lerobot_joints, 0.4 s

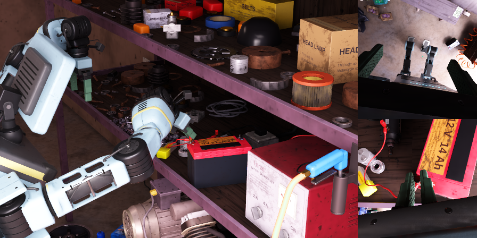R joints 143 13 -90 67 -107 71 -133, 739 -44 164, 65 11 -75, 18 -98 1, 11. L joints 170 23 -83 83 -49 115 -108, 421 108 329, -1 -1 -100, 0 -100 1, 110. Torso joints 255. Camera -207 -1604 977, 46 80 -38, 86 -50 -1
{"right_j1.pos": 142.7, "right_j2.pos": 12.9, "right_j3.pos": -89.8, "right_j4.pos": 66.8, "right_j5.pos": -106.7, "right_j6.pos": 70.7, "right_j7.pos": -132.8, "right_grip.pos": 10, "left_j1.pos": 169.7, "left_j2.pos": 23.4, "left_j3.pos": -83.3, "left_j4.pos": 83.1, "left_j5.pos": -49.1, "left_j6.pos": 115.3, "left_j7.pos": -108.1, "left_grip.pos": 100, "t1.pos": 254.8}

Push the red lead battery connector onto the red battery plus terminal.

{"right_j1.pos": 142.0, "right_j2.pos": 13.0, "right_j3.pos": -89.9, "right_j4.pos": 66.8, "right_j5.pos": -106.2, "right_j6.pos": 70.5, "right_j7.pos": -133.5, "right_grip.pos": 0, "left_j1.pos": 169.7, "left_j2.pos": 23.3, "left_j3.pos": -83.3, "left_j4.pos": 83.0, "left_j5.pos": -49.2, "left_j6.pos": 115.3, "left_j7.pos": -108.2, "left_grip.pos": 100, "t1.pos": 254.5}
